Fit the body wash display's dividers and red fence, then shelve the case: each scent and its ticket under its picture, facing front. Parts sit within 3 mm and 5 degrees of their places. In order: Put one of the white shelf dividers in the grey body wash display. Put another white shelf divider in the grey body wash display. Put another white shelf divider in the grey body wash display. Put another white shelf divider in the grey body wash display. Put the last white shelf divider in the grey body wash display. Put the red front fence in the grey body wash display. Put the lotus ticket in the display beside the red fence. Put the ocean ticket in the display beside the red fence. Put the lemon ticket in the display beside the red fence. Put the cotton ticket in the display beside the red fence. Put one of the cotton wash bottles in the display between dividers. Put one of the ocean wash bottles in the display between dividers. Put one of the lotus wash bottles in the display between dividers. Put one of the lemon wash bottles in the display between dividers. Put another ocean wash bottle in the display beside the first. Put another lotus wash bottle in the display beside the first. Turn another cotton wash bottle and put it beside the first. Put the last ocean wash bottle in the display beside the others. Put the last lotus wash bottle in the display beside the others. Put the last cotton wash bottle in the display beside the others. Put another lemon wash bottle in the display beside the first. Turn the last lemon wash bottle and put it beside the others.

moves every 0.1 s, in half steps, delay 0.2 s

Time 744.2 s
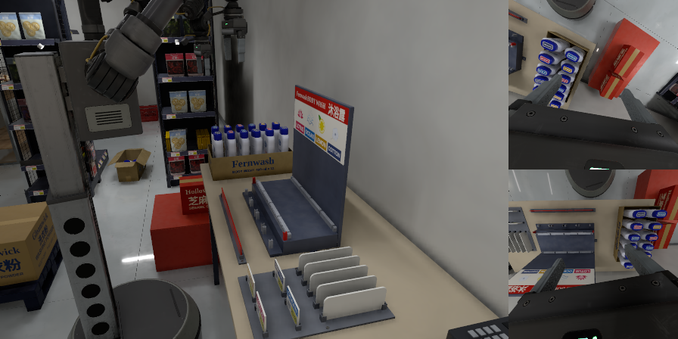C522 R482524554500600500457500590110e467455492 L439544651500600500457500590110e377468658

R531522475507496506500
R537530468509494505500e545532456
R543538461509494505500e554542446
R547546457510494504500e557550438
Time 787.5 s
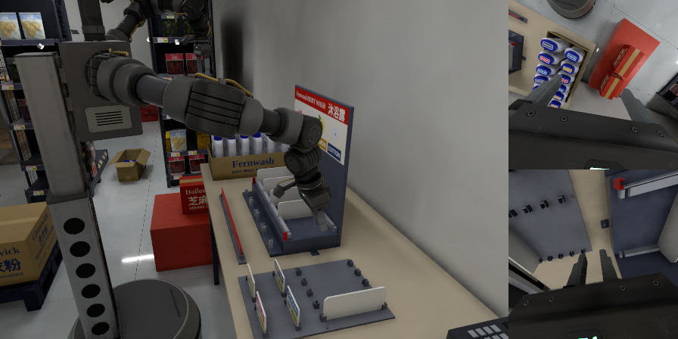C522 R544626442528596507477500597024e478534407 L439544651500600500457500590110e377468658

R519518391
R519516391
R518516394
R518516396
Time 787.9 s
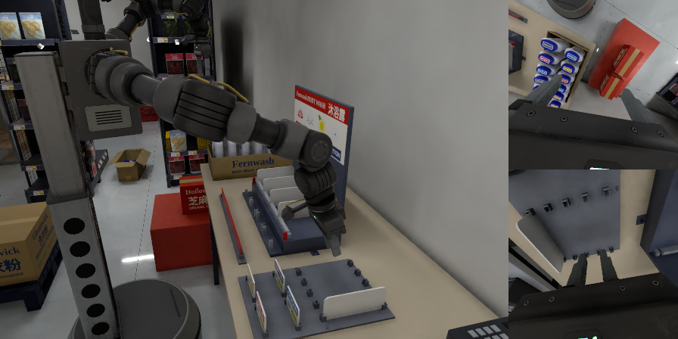C522 R548630419528596507477500597024e475535403 L439544651500600500457500590110e377468659

R517514403
R514510428
R508506451
R504504477
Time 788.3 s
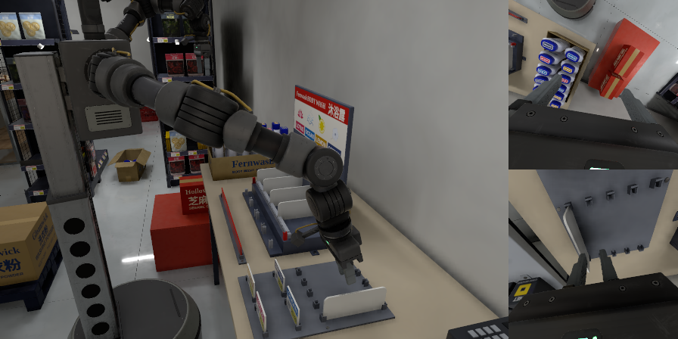C522 R551633400528596507477500597024e476538405 L439544651500600500457500590110e377468659

R501500491
hold
hold
R500500500
hold
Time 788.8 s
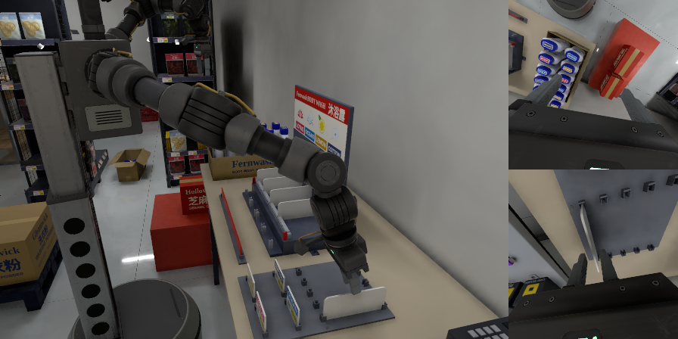C522 R552633397529596506477500597024e477539406 L439544651500600500457500590110e377468658

hold
R504512499
R508526499
R513544501
R517552504
R515548505e522542543
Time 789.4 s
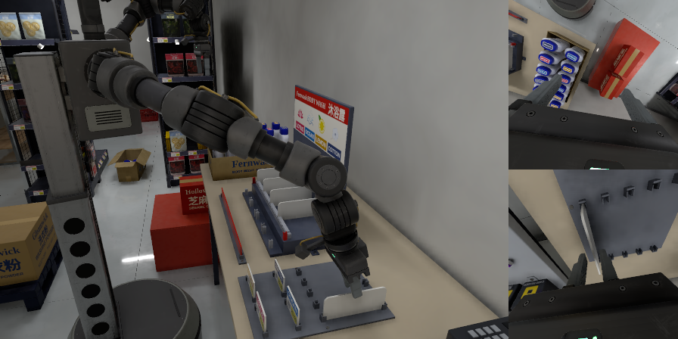C522 R553638397528596506478500597024e479543410 L439544651500600500457500590110e377468658

R512536502e515530533
R504518500e507518517
hold
hold
